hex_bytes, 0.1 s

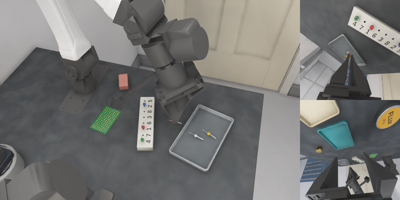R -143 494 138, 30 83 48, -88 4 47, 75. L 29 511 368, 40 89 -22, -14 29 95, 7. Camera 579, -4 77 64, 100 5 0

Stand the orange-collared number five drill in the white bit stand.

80080080080080080000080A8627BE7E187F6C2FFF
